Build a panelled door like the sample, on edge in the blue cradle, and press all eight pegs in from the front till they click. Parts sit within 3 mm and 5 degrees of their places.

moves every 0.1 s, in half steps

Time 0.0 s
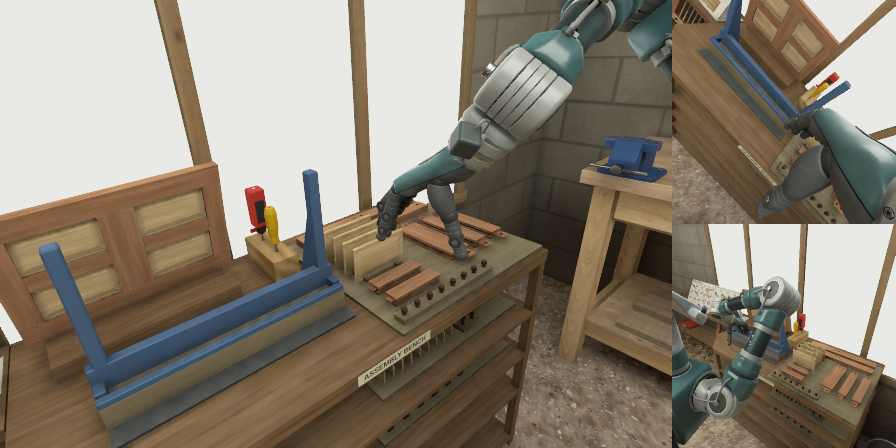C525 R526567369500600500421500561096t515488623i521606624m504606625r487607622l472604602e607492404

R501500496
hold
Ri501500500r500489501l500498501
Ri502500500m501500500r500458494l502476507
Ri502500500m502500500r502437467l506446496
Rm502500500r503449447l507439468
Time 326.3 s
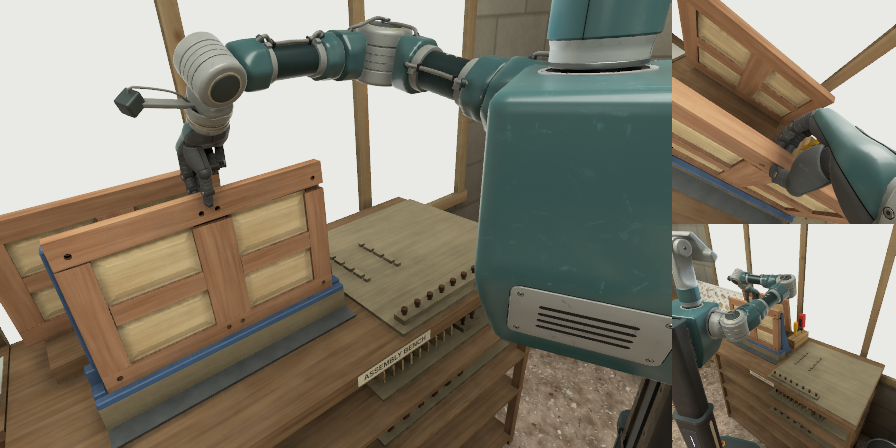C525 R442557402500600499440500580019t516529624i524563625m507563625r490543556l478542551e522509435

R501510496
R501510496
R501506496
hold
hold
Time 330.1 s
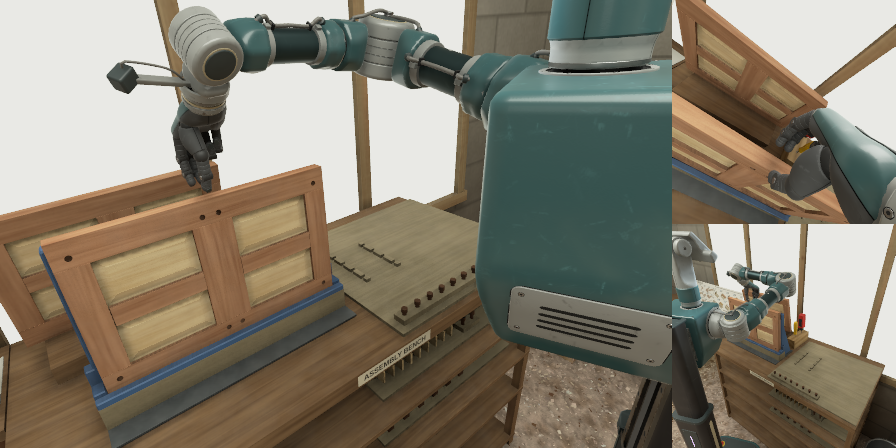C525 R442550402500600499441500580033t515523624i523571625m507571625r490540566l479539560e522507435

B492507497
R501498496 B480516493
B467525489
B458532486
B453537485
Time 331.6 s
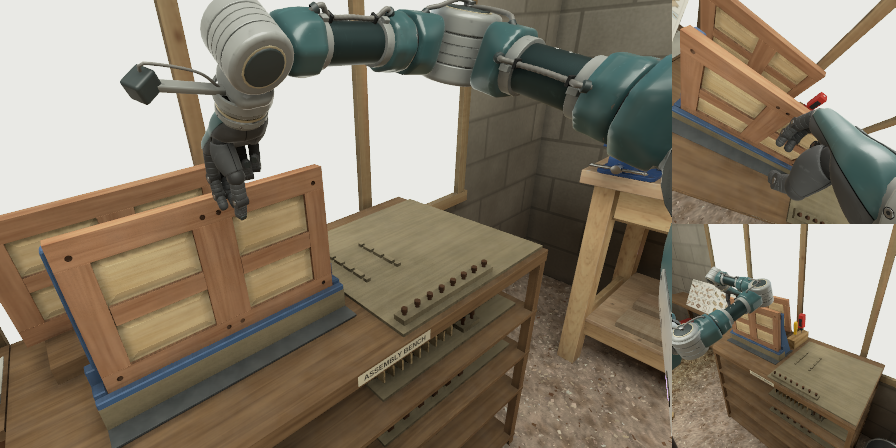C525 R463550373500600499447501585033t515523624i523571625m507571625r490540566l479539560e545507399

hold
hold
hold
hold
hold
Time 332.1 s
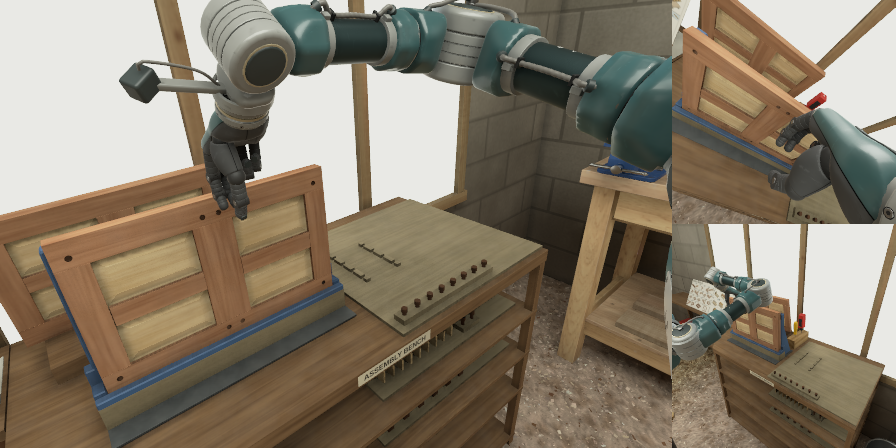C525 R463550373500600499447500585033t515523624i523571625m507571625r490540566l479539560e545507399

R501502496
R501514496e500516500
R501530496e500534500
R501542496e500546500
R499546497e500548500
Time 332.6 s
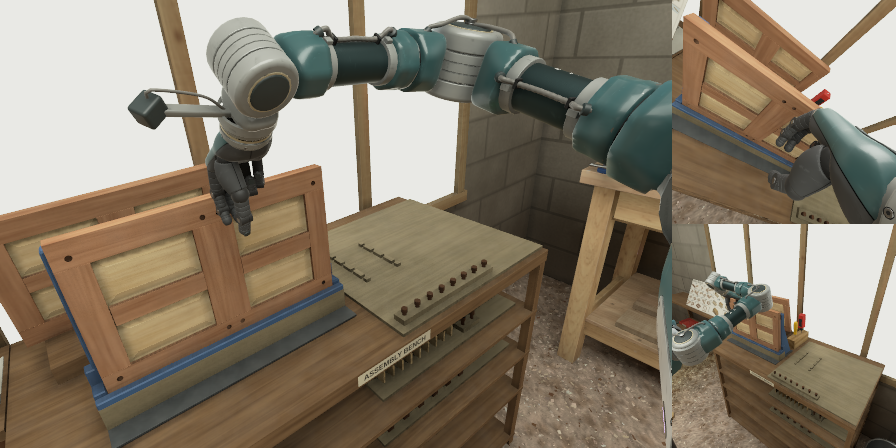C525 R463557372500600499447500585033t515523624i523571625m507571625r490540566l479539560e545513399

R499542497e500544500
R501528496e500532500
hold
hold
hold
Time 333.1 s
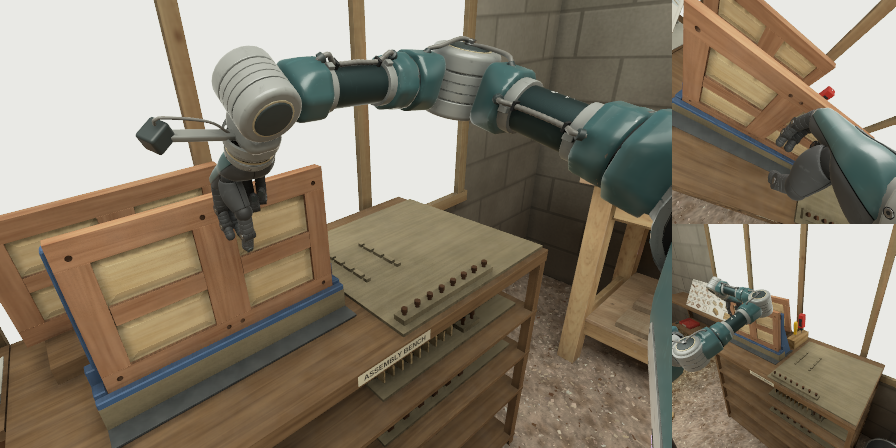C525 R463562372500600499447500585033t515523624i523571625m507571625r490540566l479539560e545519399

hold
R509504504500490500500t500501500i500499500m499499500
R523510513500478500500t500504500i500495500m499495500
R547522528500462500500
R566534542500448500500t500504500i500496500m500495500
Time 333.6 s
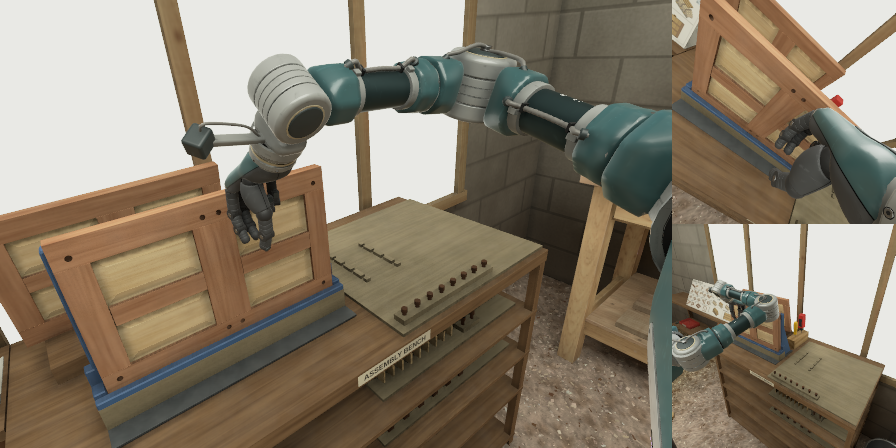C525 R470565377500600500431500572025t515526624i524566625m506567625r490540566l479539560e554522404

R581550552500440500500t500501500m500499500
R588562556500438500500t501508499i500495499m500496499r500500499l500501498e653556549
R590574557500438500500t500501500i500499500m500499500r500500501l500501500e657552531
R590578557499440502500t500507499i500496499m500496499r500500499l500500499
R587584558499442502500t499498500i500502500m500501500r500500501l500500501
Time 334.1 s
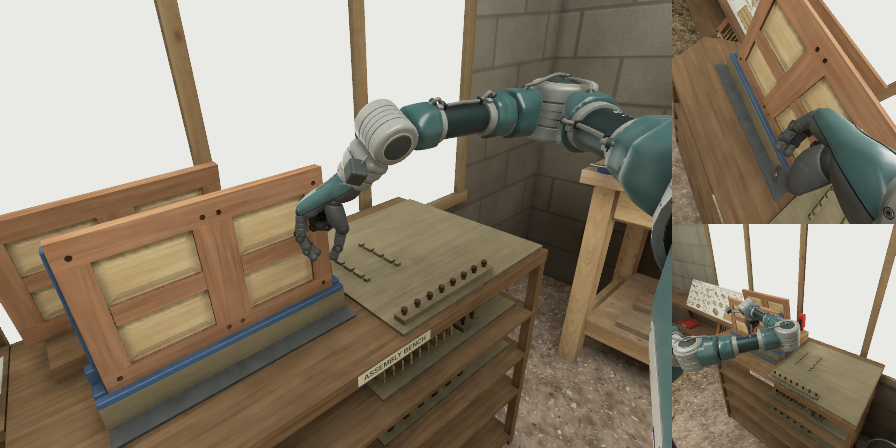C525 R493584393500600499403500525016t515532624i524562625m506563625r490540565l478539559e592535415

R587586558500444500500
R585590557500446500500
R582592556502446501500t500498501
R578594555502446501500
R575594551502446501500
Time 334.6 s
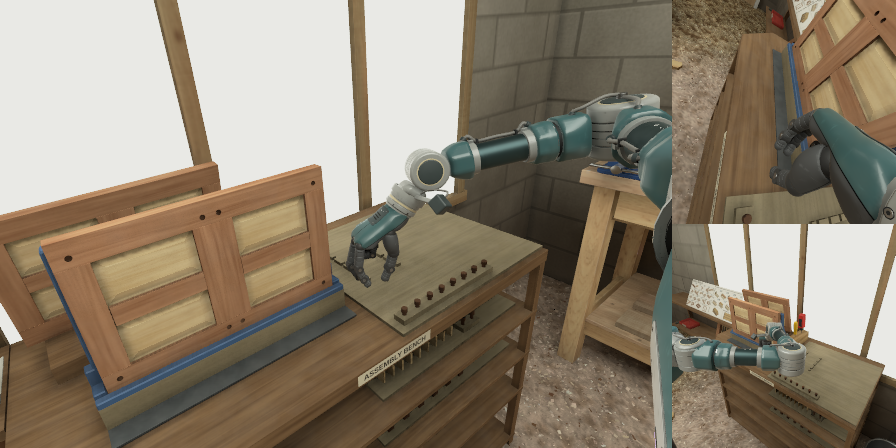C525 R513606407500600499402500481021t515528624i524565625m506565625r490540566l478539560e616544410

R570594547502444501500
R565590543502446501500
R550572532502456501500
R532548518502468501500
R514524507500482500500
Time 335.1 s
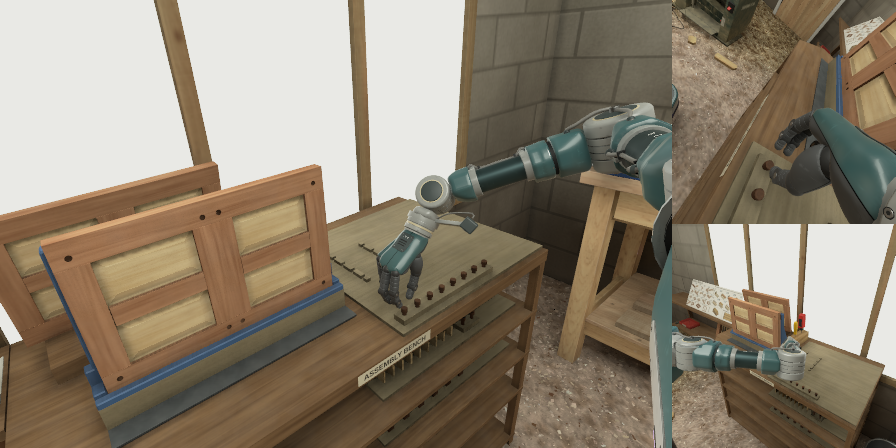C525 R528627418500600500419500442021t515528625i524565625m506565625r490540566l478539560e617548410

hold
hold
R501498496
hold
R501504496
R501508496502500501500
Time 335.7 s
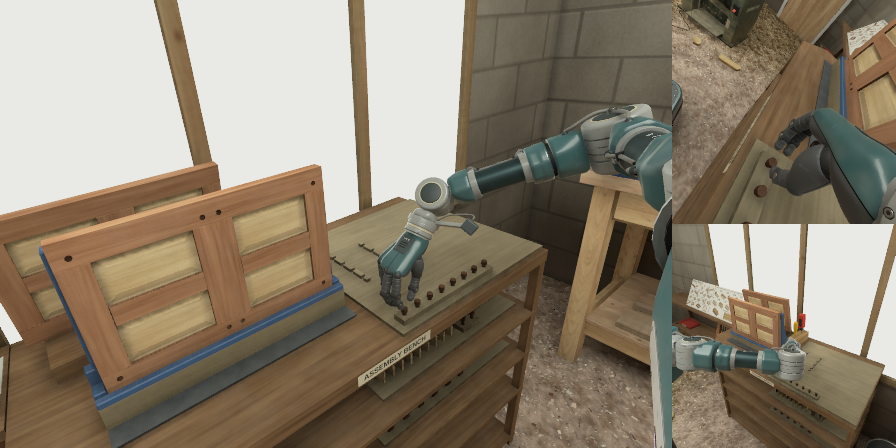C525 R528628418500600500419500441021t515528625i524565625m506565625r490540566l478539560e617549410

R503516497
R503520497e492498504
R503520499501500498500e490500503
R501512498t500504500i500499501m500499501
R501508496t500506500i500496501m500496501
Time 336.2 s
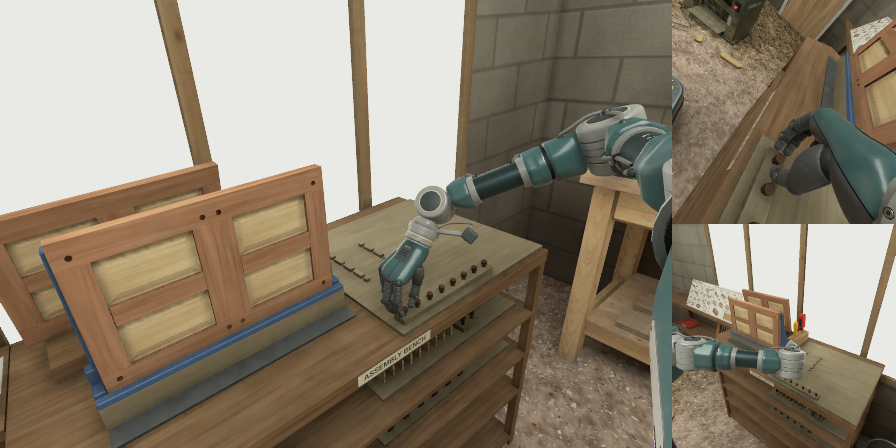C525 R529633418500600500419500441019t515530625i524565626m506564625r490540566l478539560e615549410

Rt500506500i500495500m500495500
Rt500506500i500493500m500494500
Rt500505500i500493500m500494500
Rt500505500i500494500m500495500
Rt500503499i500497499m500498499
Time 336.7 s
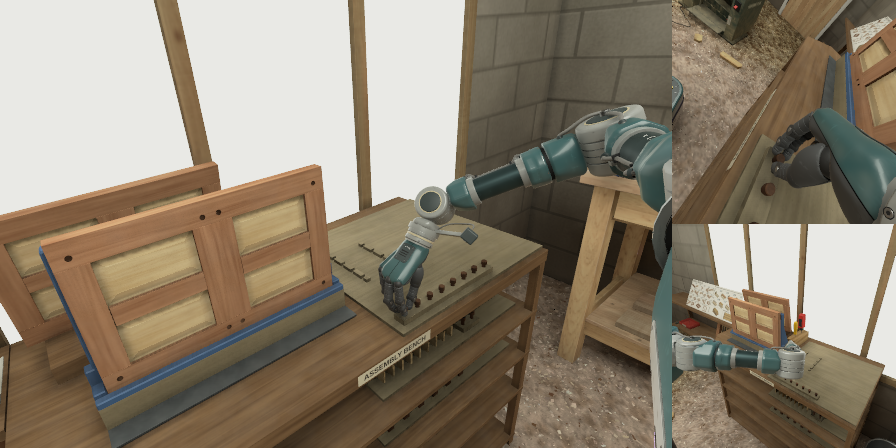C525 R529633418500600500419500441007t515535626i524557626m506557626r490540566l478539560e615549410

Rt501510497i499497498m500497498r500500498l501500499
Rt502515494i499495497m500495496r500500497l501500497
Rt502516494i498493497m500493496
Ri498492497m500492496r500500497l501500497
Rr500500497
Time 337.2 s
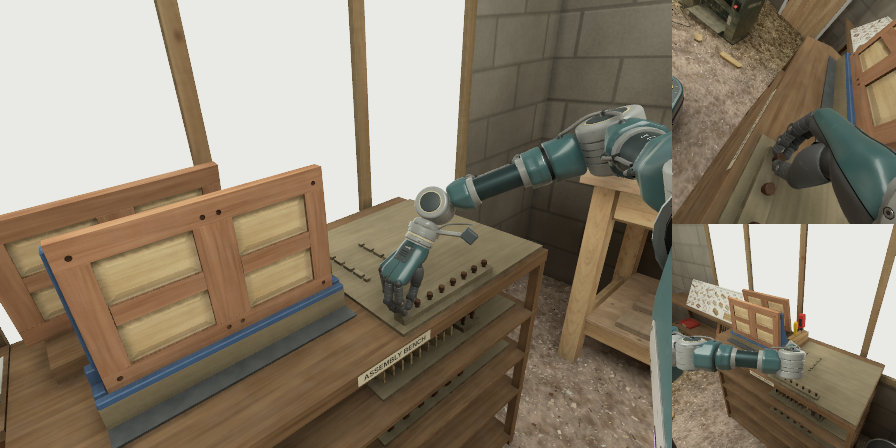C525 R529633418500600500419500441005t515538624i524557625m507558625r490540563l479539557e615549410

Rl500500498
R501492496r500500497l500500498
R501486496
R501476498r500501497l500501498
R497468497502500501500
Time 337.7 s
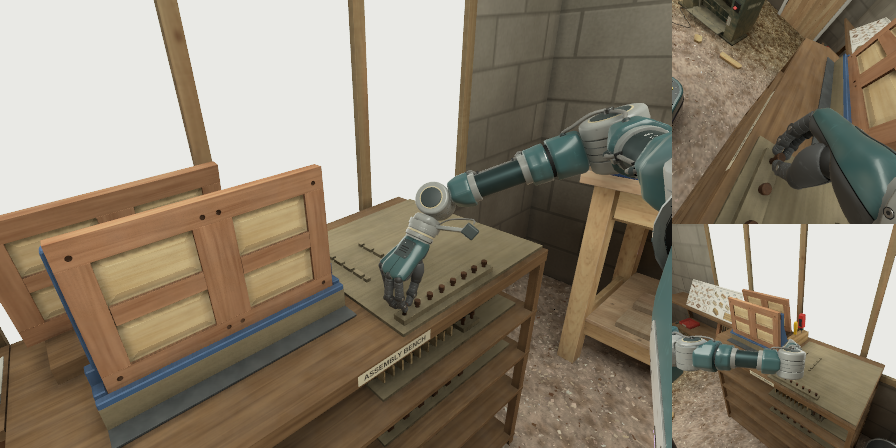C525 R529629418500600500419501441005t515538624i524557625m507558625r490540559l479540553e616549410

R485468488511498506500
R469474480521496512500r500501498l500501498
R446478467536494518500
R425476455547492524500
R416480450548490526500r499501499
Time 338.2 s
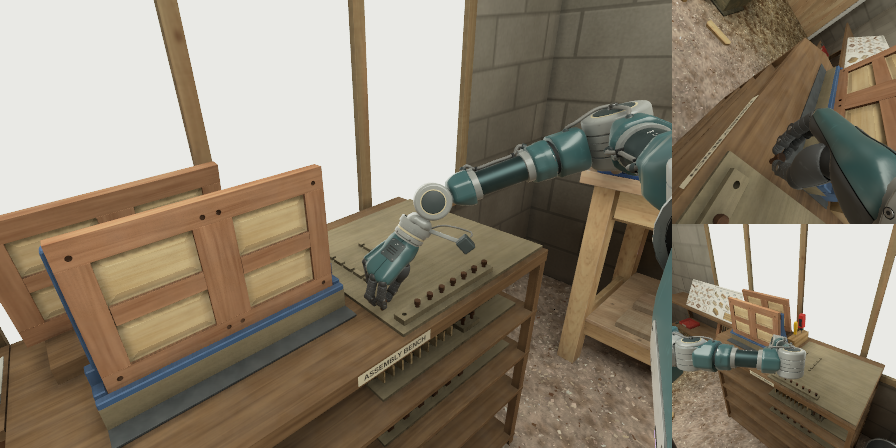C525 R515623412485595528422506438005t515538624i524557625m507558625r490541556l478541551e616547410

R420486451544490525500
R423494454541492522500
R421498454539492521500
R415498453541492522500e438556505
R409502453545492523500e430576497
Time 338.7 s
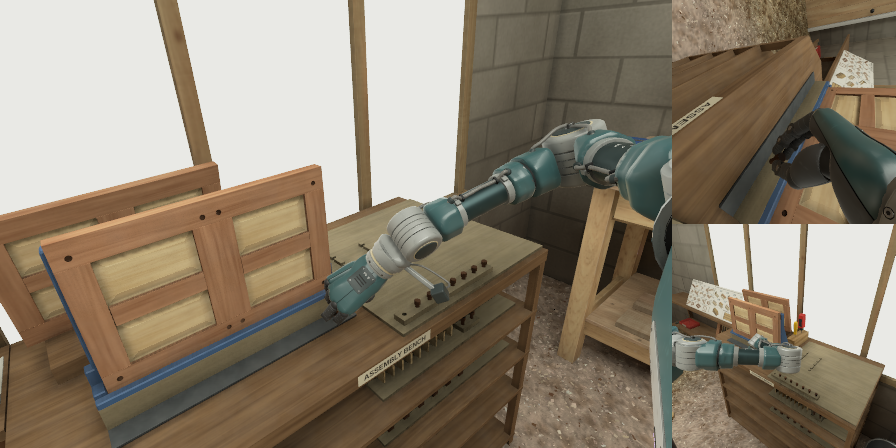C525 R492621402466574558425515436005t515538624i524557625m507558625r490542556l478541551e602554413

R397506449550492527500
R387508447555490531500
R382510450557490530500
R386512455557490530500
R393510462557490530500
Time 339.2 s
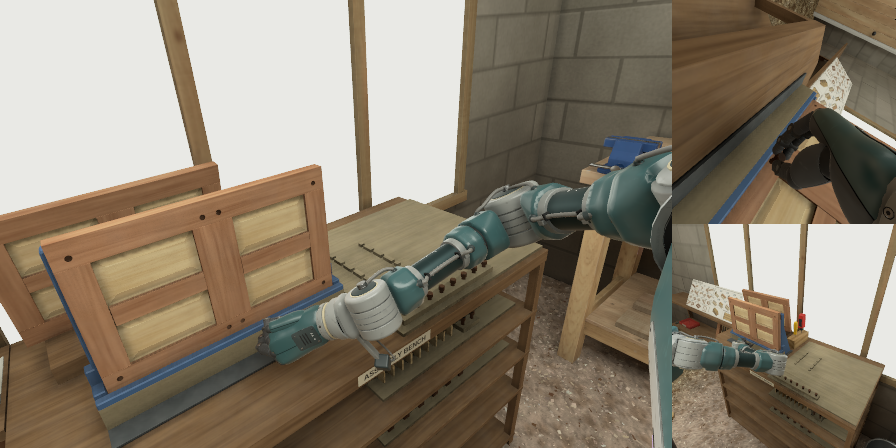C525 R462622390446528579425526439005t515538624i524557625m507558625r490542556l478541551e577578406

R410510473552490528500e429562450
R434508484541492522500e448540461
R460506492529496513500
R482502496515498506500
R496500499
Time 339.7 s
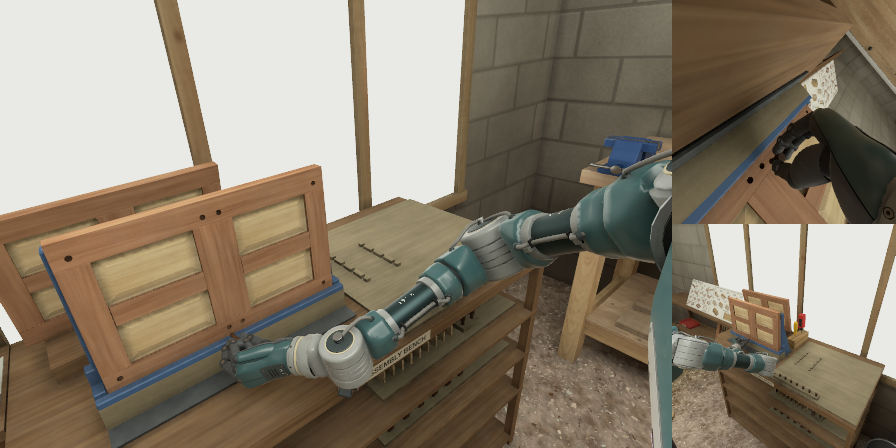C525 R449622387440499580423531443005t515538624i524557625m507558625r490542556l478541551e565588397

hold
hold
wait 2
R500498500
hold
hold
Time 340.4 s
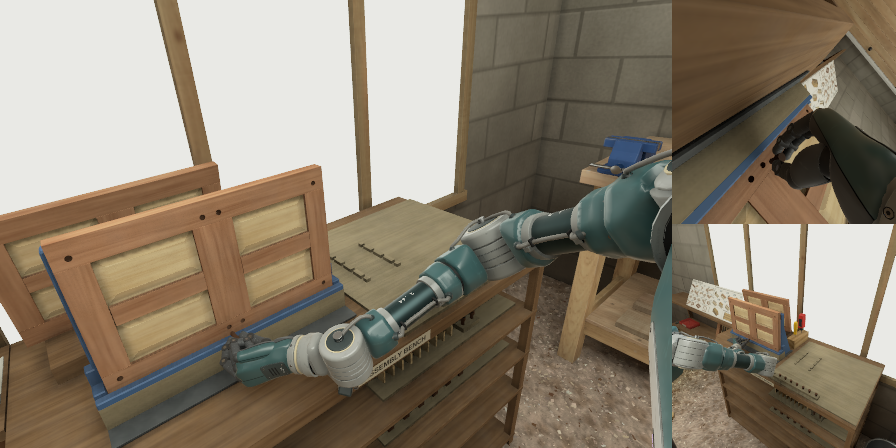C525 R449622387440499580424531443005t515538624i524557625m507558625r490542556l478541551e566588397

hold
R502500501
R500500504502498501500
R499500508
R496500509
R497500507502498501500
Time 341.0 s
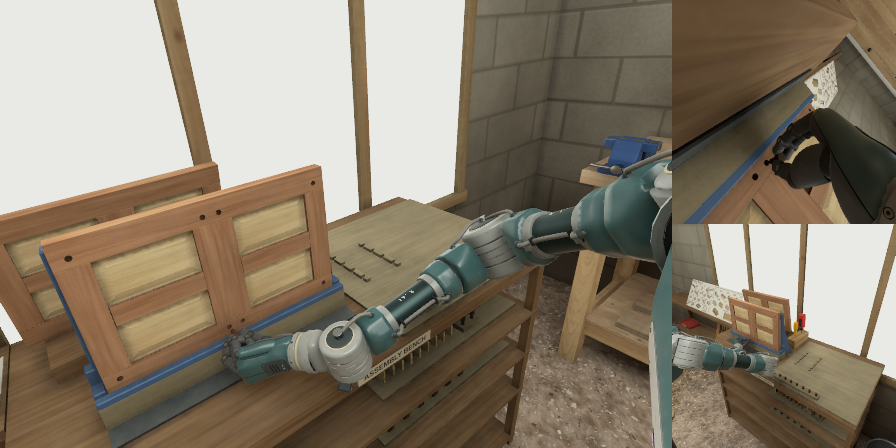C525 R449622389440499580424531443005t515538624i524557625m507558625r490542556l478541551e566588397

R497502507
R498502510
R496500509501498503500
R495498507
R495498502
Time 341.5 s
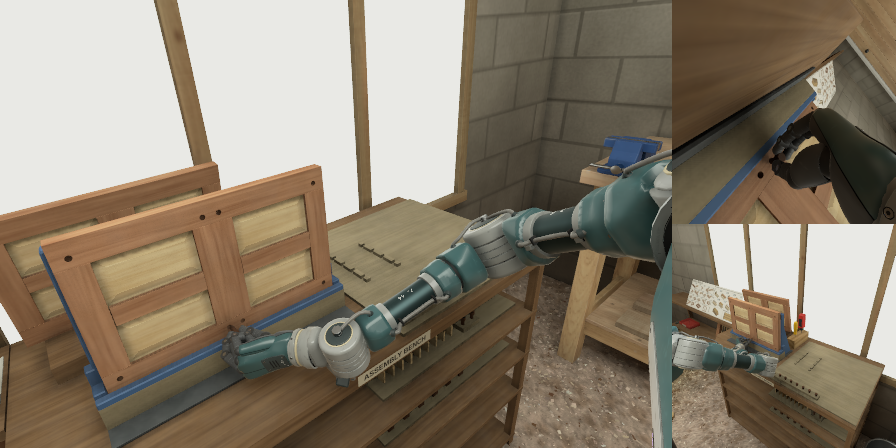C525 R448623392438497579425531442005t515538624i524557625m507558625r490542556l478541551e567588398

R494498500
R494498500
R494498504
R493498506i499493498r500501500
R501498498
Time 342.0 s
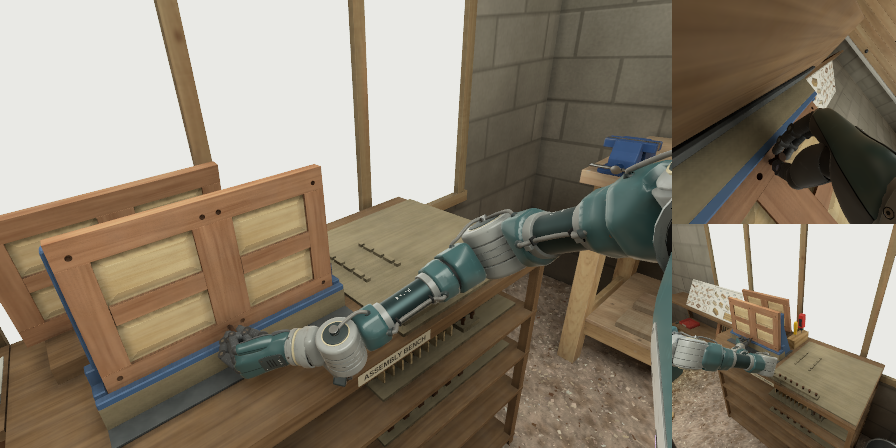C525 R446623392438497578425531442004t515538624i524557625m507558625r490542556l478541551e566588397

hold
hold
hold
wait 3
R501498498
R500498500
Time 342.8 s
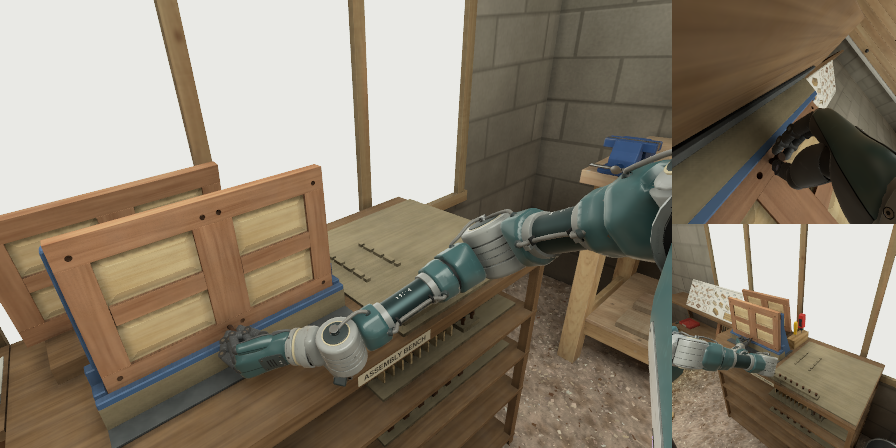C525 R447622392438497579425531442004t515538624i524557626m507558625r490543556l478541551e566587397

R497498501
R497498503
R496498505
R495498507
R495498507
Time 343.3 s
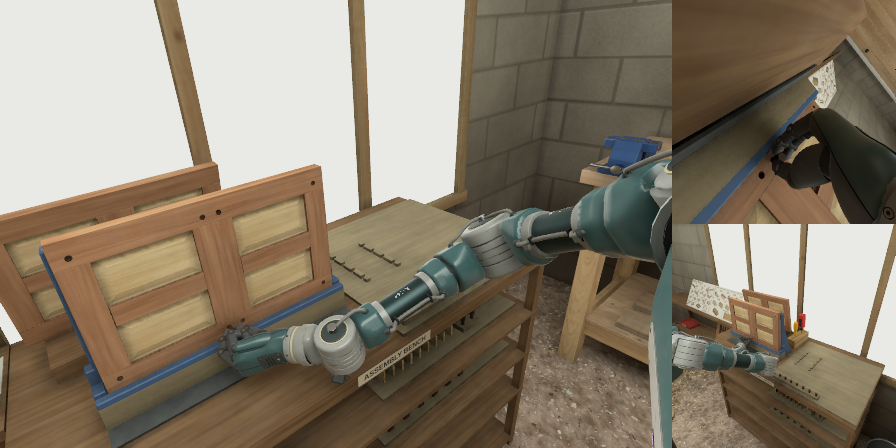C525 R446622394438497579425531442004t515538624i524556626m507558625r490543556l478541551e566587397

R495498507
R495498507501502498500
R501500498500500500500
R503500497500500500500
hold
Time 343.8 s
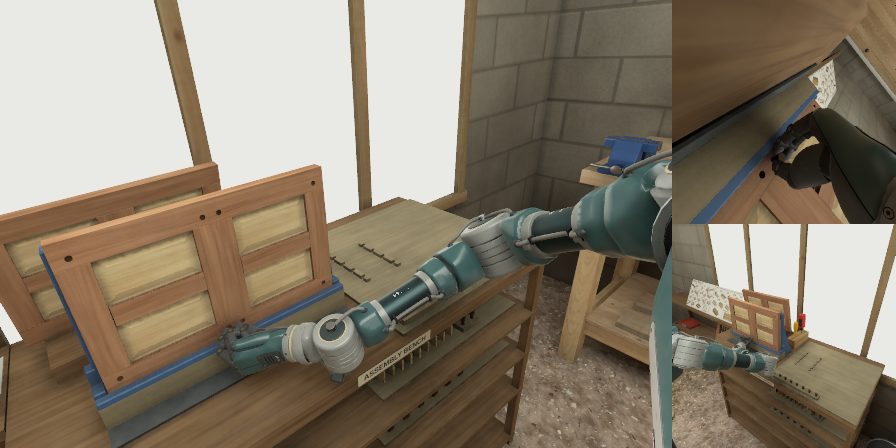C525 R445622394438498579425531442004t515538624i524556626m507558625r490543556l478541551e565587397

hold
hold
hold
R497500503500502500500
R493500508t502513496i498494498m499492497
R494500511t501504499i500498500m500497499
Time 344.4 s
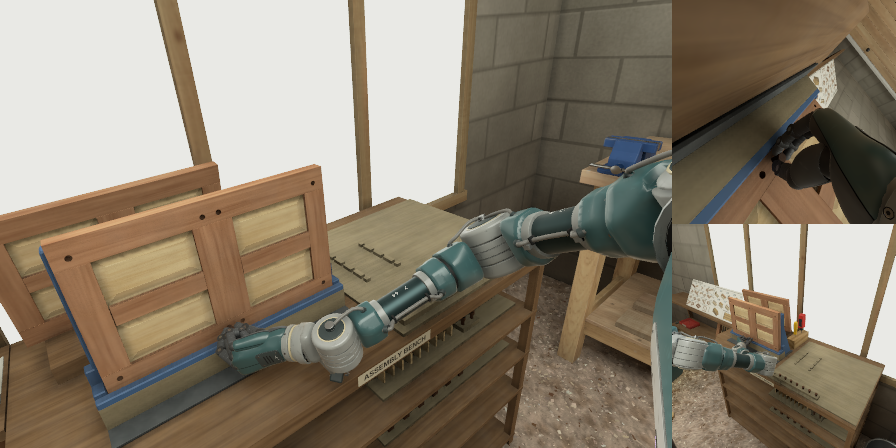C525 R445622394439498579424531442005t515537624i524556625m506558625r490543556l478541551e565587397

Rt501500500i500501500m500501500
Rt500499500i501502500m500502500
Rt500499499i500504500m500503500
Rt500499499i501505500m500503500
R499500504503502499500t500495500i501510501m500506500r500499501l500499501
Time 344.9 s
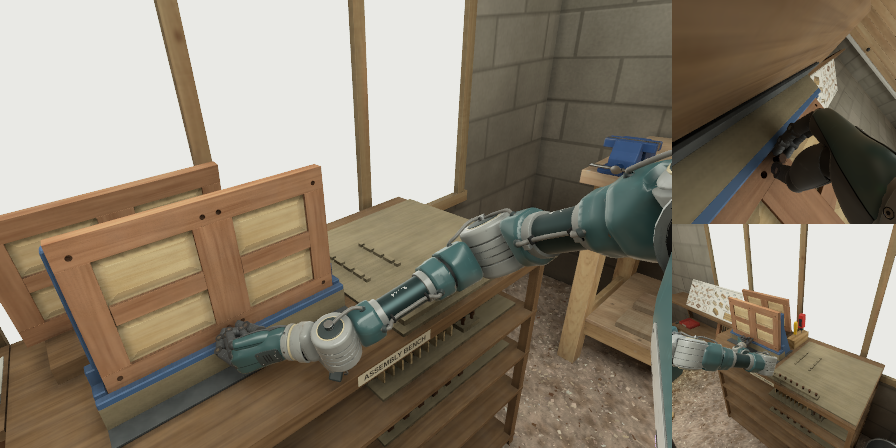C525 R445622395439498579425531442009t515534624i524556624m507561625r490543556l478541551e565587397

Rt500495500i501511501m500504500r500497503l500499504
Ri500512502m500502500r500498506l500499503
Ri501512502r500500505l501499506
Ri501512503r500500503l501499504
R498500499i502512503r500500502l501499504
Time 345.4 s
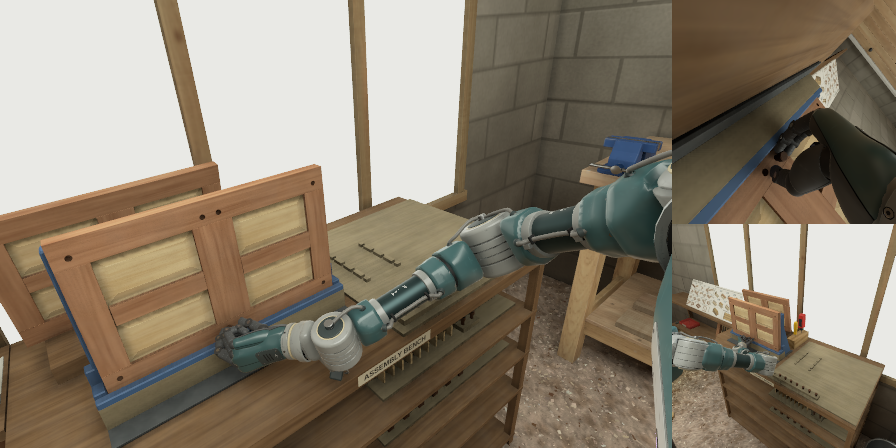C525 R445622395439498579424532443017t515530624i523560624m507564625r490541562l478539557e565587397

R500500494i502513503r500500502l500500502
R510502480r500500502
R518504468t500502500i501507501m500497500r500500503
R519500473t500504500i501501500m500495500
R509492486m500495500
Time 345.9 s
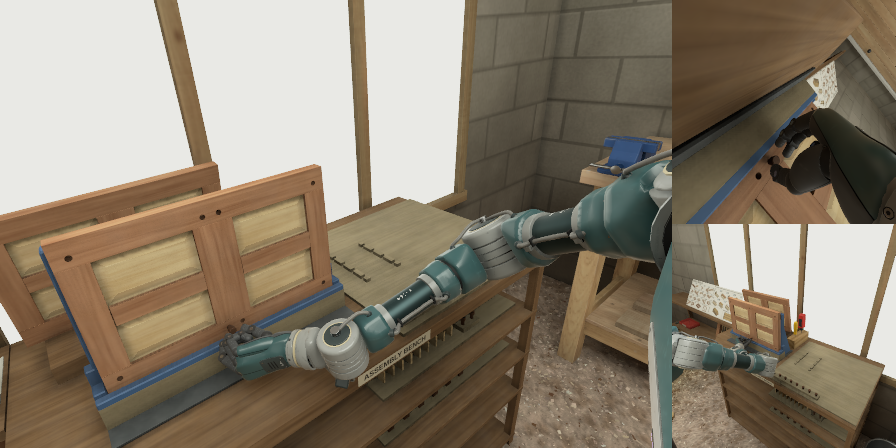C525 R448622391439498579424532443017t515532624i524568626m507561625r490540566l478539559e566588397

R502488494t500504500m500495500
R499488497t500503500m500495500
R495492502t500503500m500495500
R493496508t500503500m500495500
R492498510t500503500m500495500
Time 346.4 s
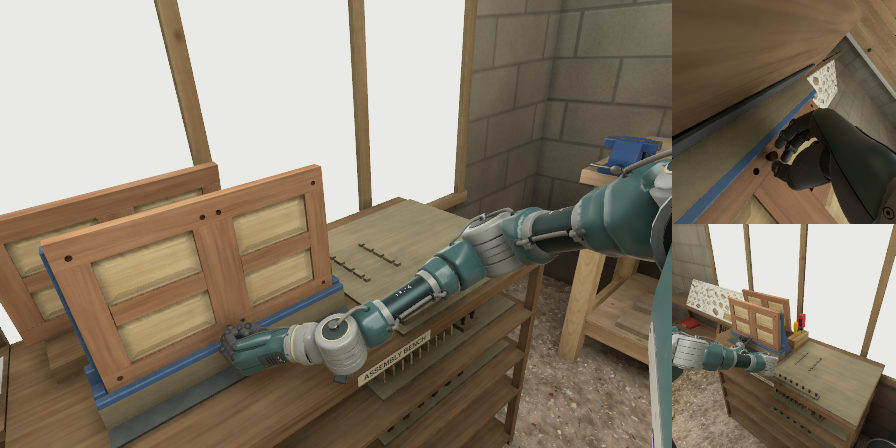C525 R447621393439498579424532443008t515537624i524567626m507553625r490540566l478539559e566587398

R491496512t500503500
R491496512t500503500
R493496512t500503500
R494498511t499503500
R495498507t499504500
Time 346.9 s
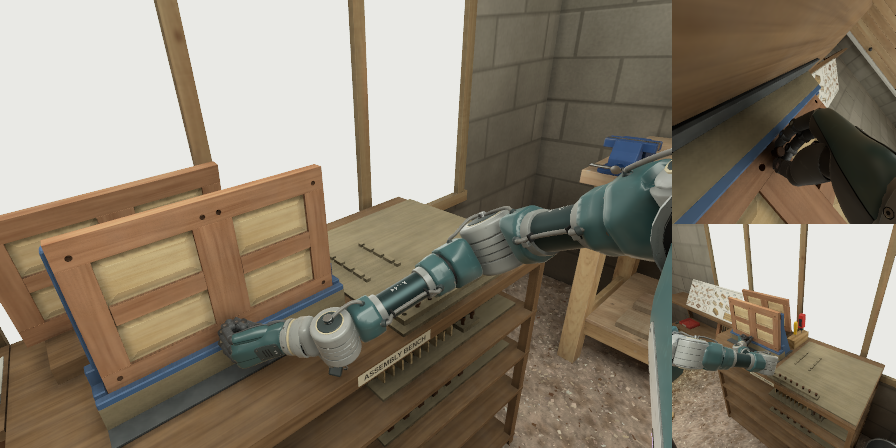C525 R445620396439498579424532443004t515541624i524568626m507551626r490540566l478539559e565586398

R497498503t500504498i499496499m499496498r500500499
R501498498t501513495i499492498m499492496r500500497l501500498
R508500484t502520490i498487496m499488493
R516502470t502521489i498487496r500500497l501500497
R515500471t502521490i498487496m498489494r500500497
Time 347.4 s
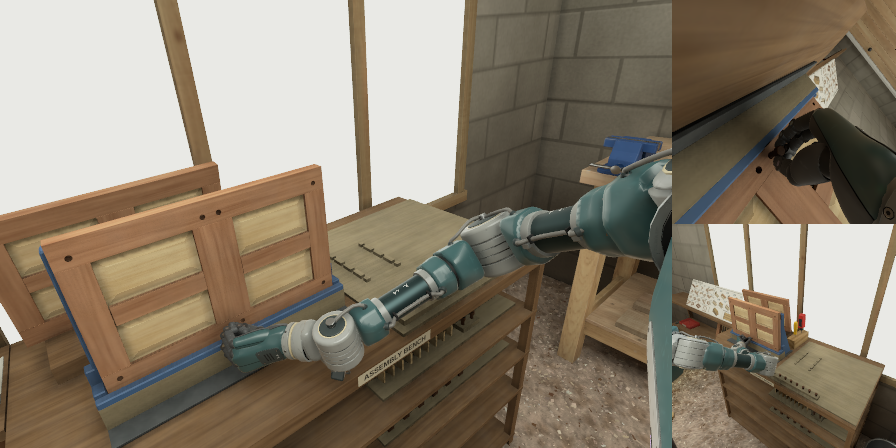C525 R446621393439498579424532443000t517544623i524566625m508548624r490540563l479539557e566587398

Rt501517492i498489497m498491495l501500498
R501500496t500510497i499493499m498495498r500500497l500500498
Rt499507498i499494499m498497499l500500498
Rt499508497r500501497l500500498
Rt500509497m499496498r500501497l500501498
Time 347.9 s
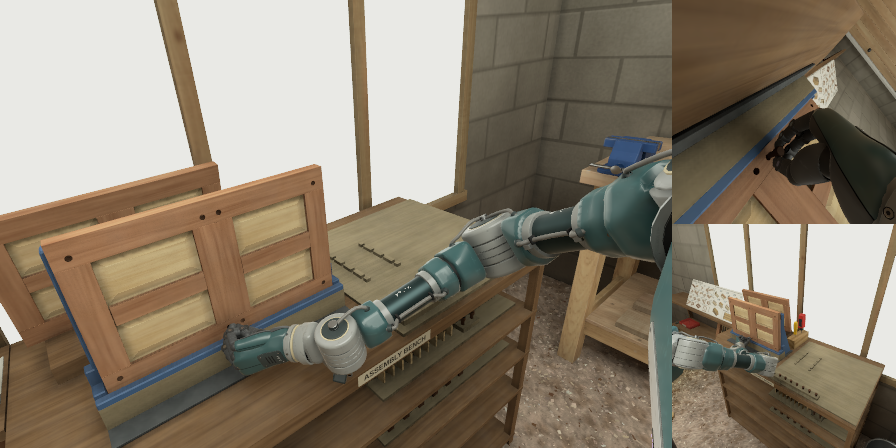C525 R447621392439498579424532443000t516542624i524566626m506548625r490540559l479540554e566587397

Rl500501498
R500498496r500501498
Ri499493498l500501499e497494503
R501498496
Rr499501499l500501499
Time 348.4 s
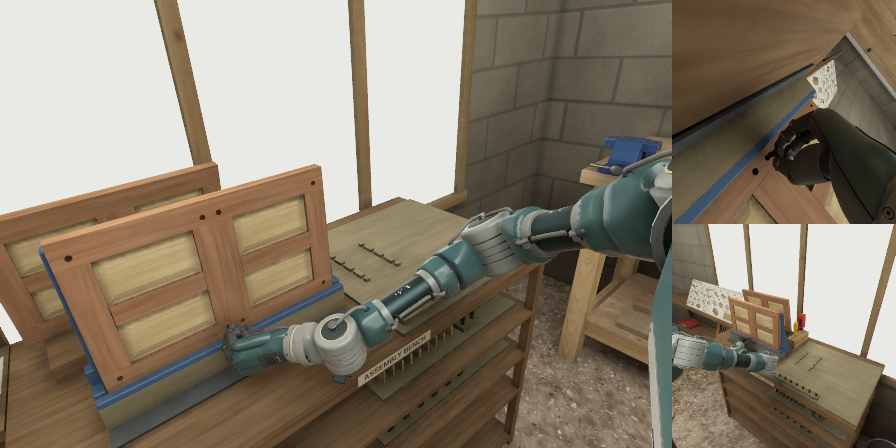C525 R447620392439497579424532443000t516542624i524566626m506548625r490542557l478541551e566587398

hold
R503498499
R506498500
R507498503
hold
R499498502
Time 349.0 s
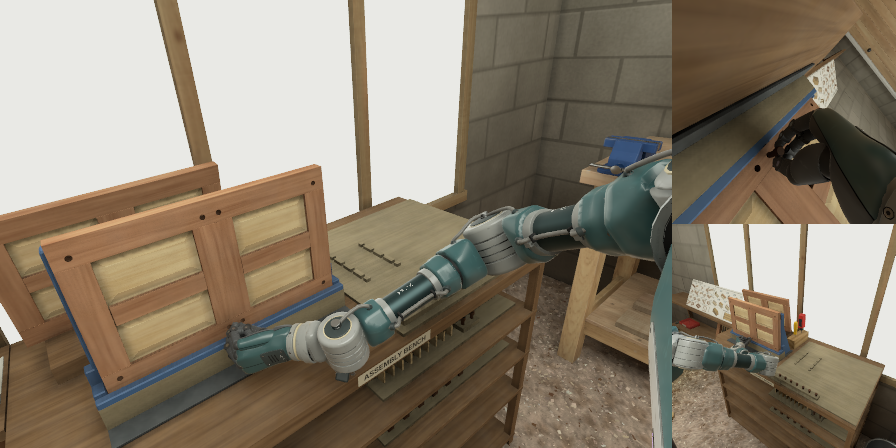C525 R448620393439497579424532443000t516542624i524566626m506548625r490542556l478542551e567586398

R496498500
hold
R496498499
R496498499
R496498500
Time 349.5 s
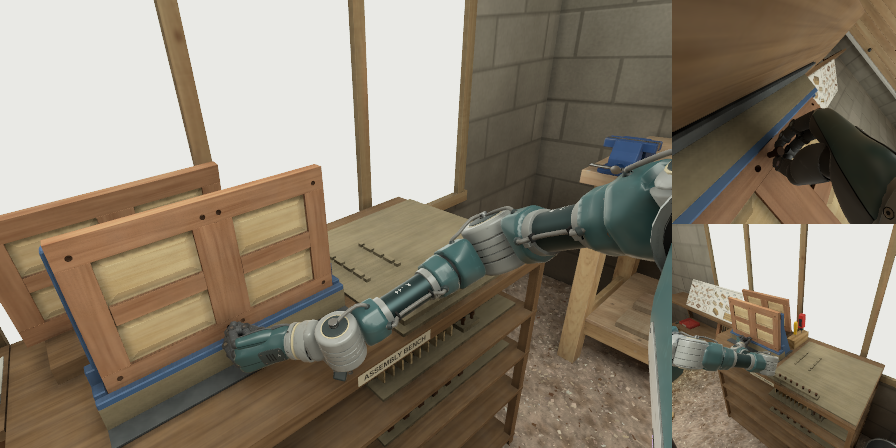C525 R447620393439497579424532443000t516542624i524566626m506548625r490542556l478542551e566586398

R497498501
R497500503
R497500503
R497500503
R497500503
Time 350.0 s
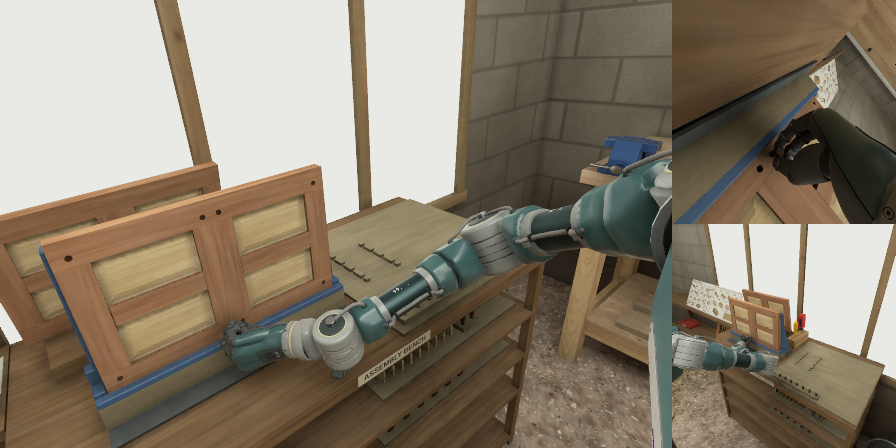C525 R446620395439497579424532443000t516542624i524566625m506548625r490542556l478542551e566586398

R496500505
R497498503t499508497m499497498r500501500
Rt499509496i500498499m499496497
R501498498t499512495i500496499m499494496
Rt500513494i499495499m500494496
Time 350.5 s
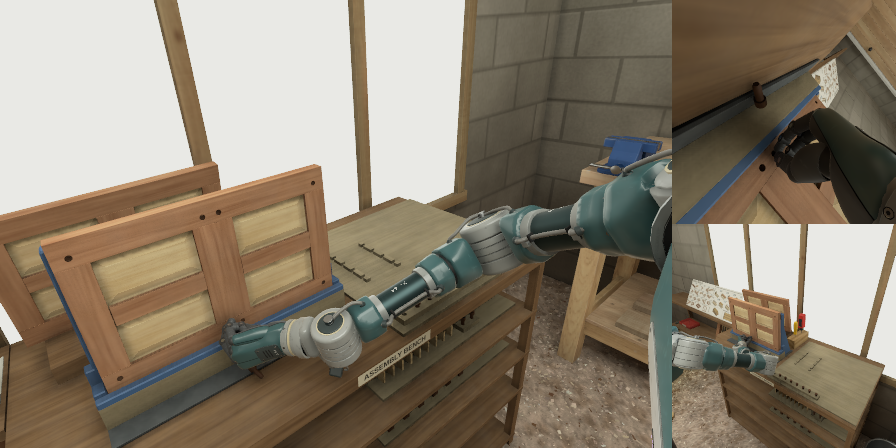C525 R445620396439497579424532443000t518549621i523559624m505546623r490543556l478542551e565586398

Rt500513493i499494498m500494496
Rt500514492i499492497m500494496
Rt500511495i499494498m499496498r500501499l500500499
Rt498503499i500498500m500500501r500501498l500501498
Rt497493502i500503501m500505503r500501498
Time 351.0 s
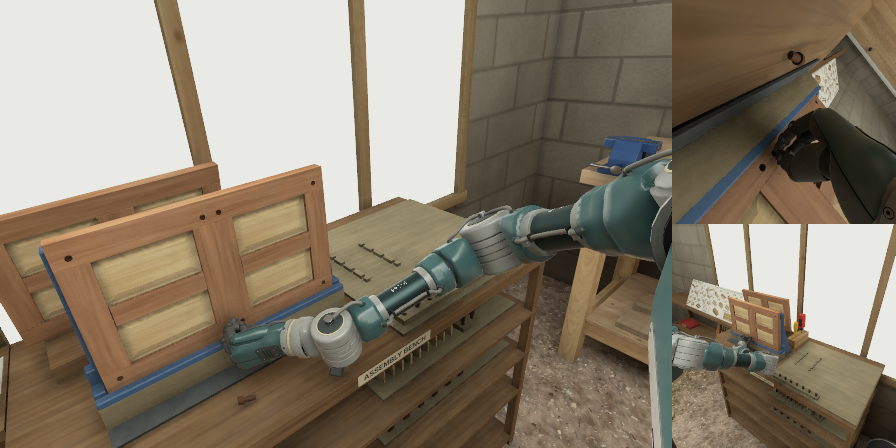C525 R445620396439497579424532443000t518551621i523560624m505543621r490543556l478542550e565586398

Ri500503501r500500501l501500501
Rr500499503l501498503
Ri500501500r500498504l501498504
Rr500498503l501499503
Rt497494503i500496500m500506503r500498509l501498508
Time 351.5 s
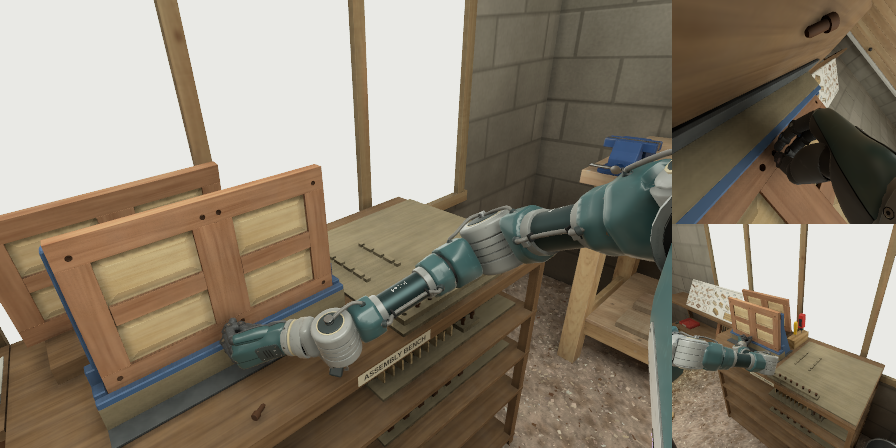C525 R445620396439497579424532443000t518548621i523563625m506545623r490542558l478541553e565586398

hold
Ri500496500l500499505
Ri500496500
Ri500496500
Ri500496500
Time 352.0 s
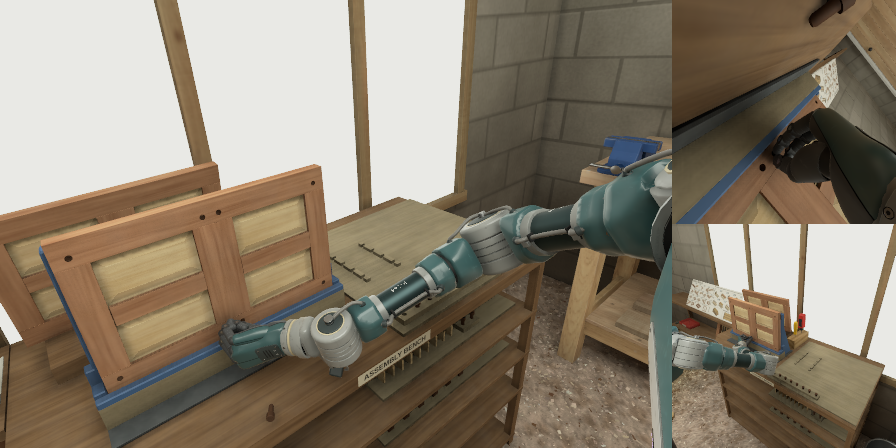C525 R445620396439497579424532443000t517545624i524557625m505549625r490541566l479539560e565586398

Ri500495500
Ri500495500
Rt498500499i500499499m501500500
Rt499504498i499499499m500498499r500500498l500500498
R502494494t500504499m500499499
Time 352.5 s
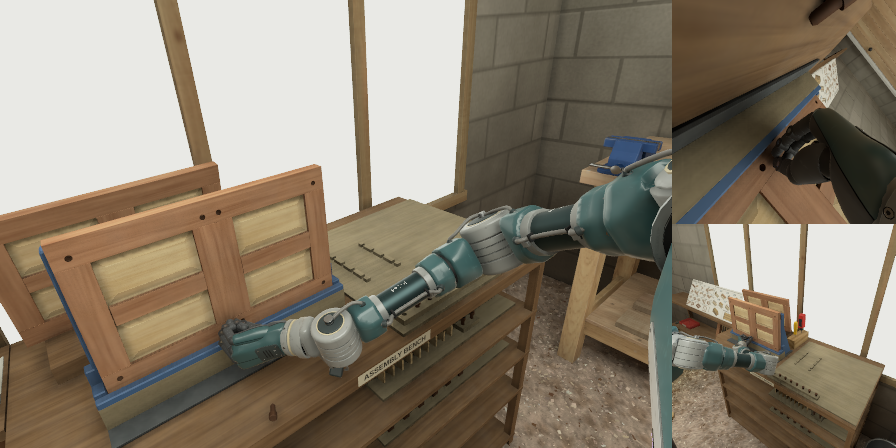C525 R445620396439497579424532443000t516542624i524553625m506550625r490541566l479539560e565586398

R510482485t499497500i500504500m500505500
R514472480497502501500t498488501i501509501m501512501r500500501l501500501
R514470484488508504500t498484500i501511500m500515500
R512470490474516505500t500488500i500509500m500511500
R517464489460522509500m500506500
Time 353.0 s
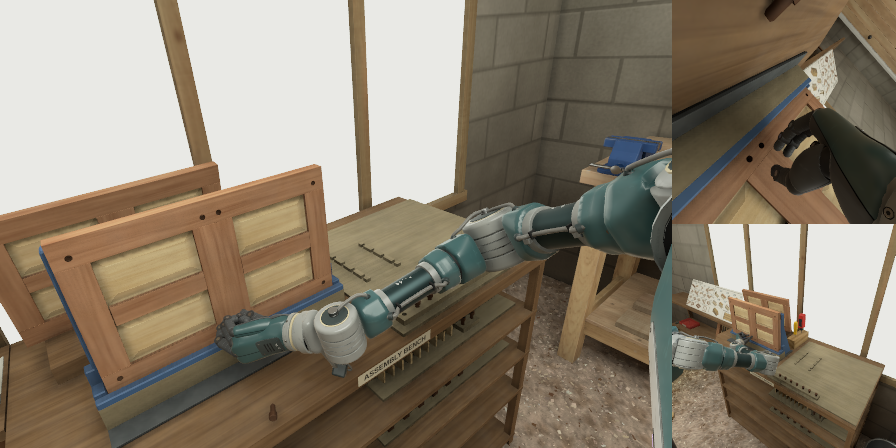C525 R448615393442502582422527444017t514531624i524563625m506563625r490541565l479539559e567585399

R519456490453528510500
R522454493449530511500
R521456495448532513500e496502499
R520460497448532513500
R520462499448530513500
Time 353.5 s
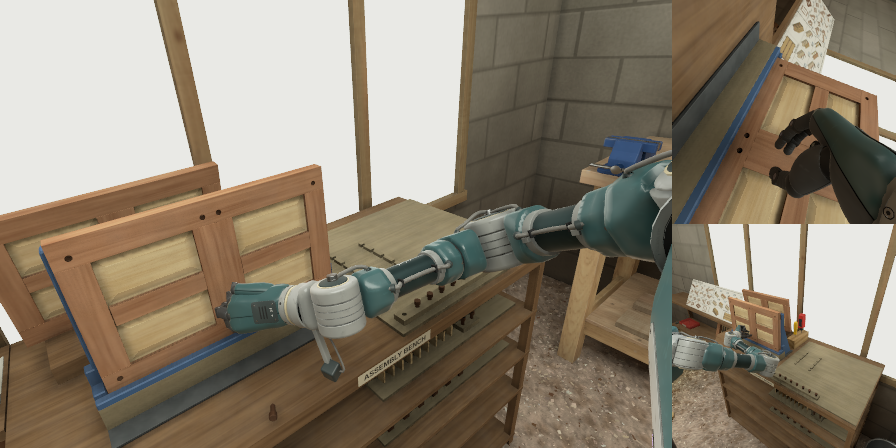C525 R454605392464538585407493464024t515528624i524566625m506566625r490541566l479539559e566586398

R521466501449530511500
R522470504449532511500
R520472503448532513500
R521474506448530513500
R521478508449530511500e501502498
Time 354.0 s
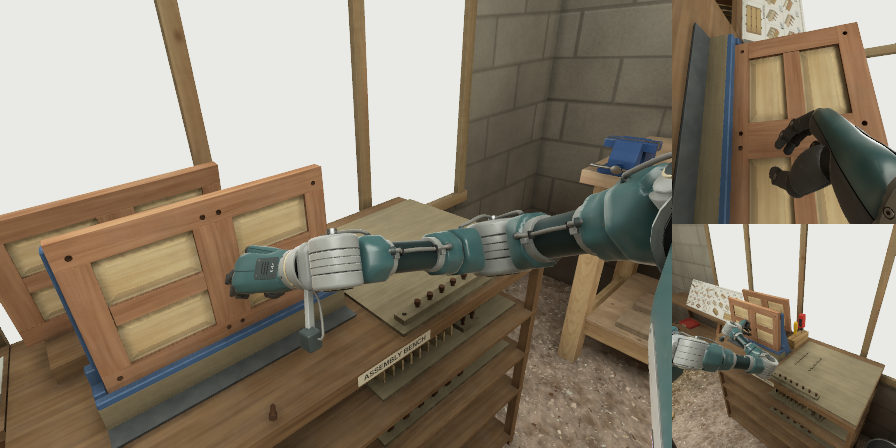C525 R461599393479573566404473500024t515528624i524566625m506566625r490541566l479539559e566589396

R520480510449530511500
R519484507449530511500
R519488507449530511500
R519492507448532513500
R516494508453528510500
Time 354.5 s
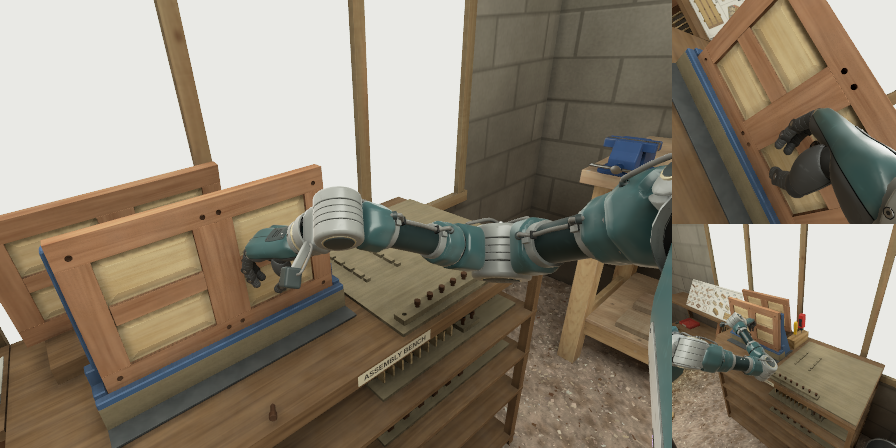C525 R466597394484594530412472540024t515528624i524566625m506566625r490541566l479539559e567592395

R513498505463522508500
R508498501476514506500
R504500500490508503500
hold
R499498497500500500500
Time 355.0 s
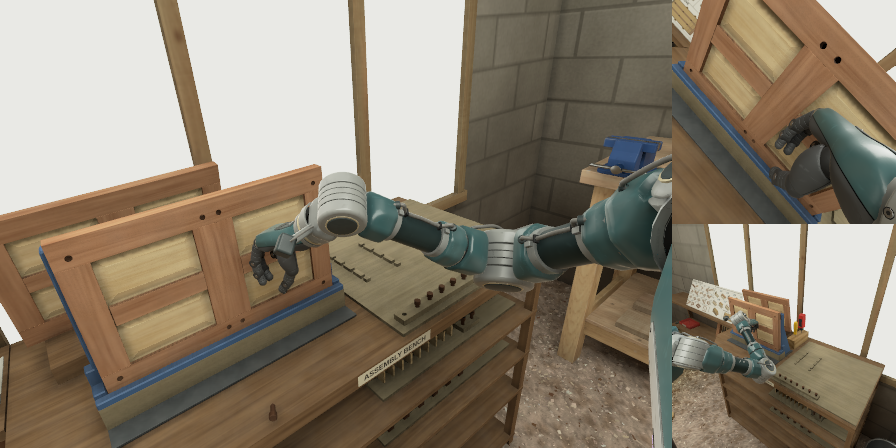C525 R468597395482597514419478555024t515528624i524566625m506566625r490541566l479539559e568594393

R500498496
hold
Rt500499500i500501500
Rt499493502i499509502m499493495
Rt500479503i497523503m499482481
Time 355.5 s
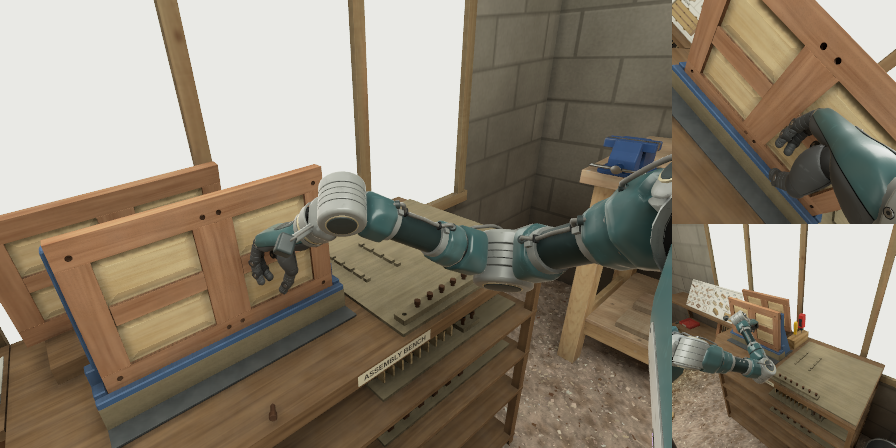C525 R468597394482597513419478554028t515523625i523572627m506562622r490541566l479539559e567594393

Rt500468501i497533500m499478464
Rt500469497i493529496m500488461
Ri496516496m500495473
Rt500491497i495507497m501499488
Ri498503499m501499494
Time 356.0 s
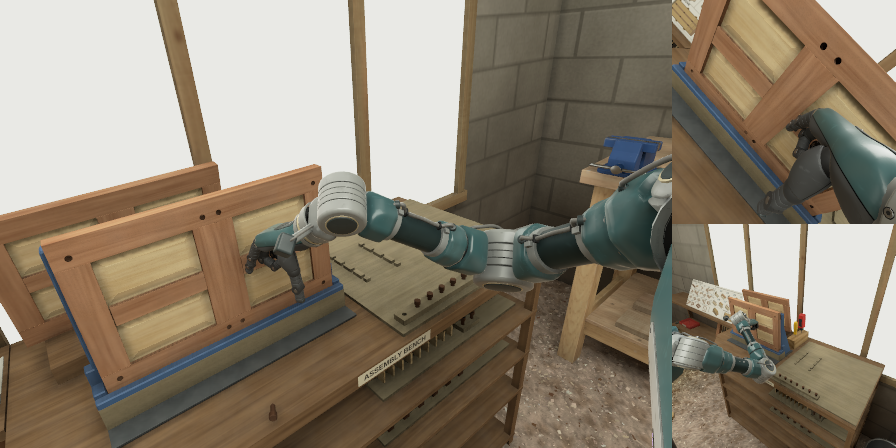C525 R468597394482597513419478554070t515489623i516605624m506543578r490541566l479539559e567594393

Rm501500496
hold
Rt500499500
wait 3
R500500494505498498500t500508502i500498501
R500500487512494496500t500513502i499493502
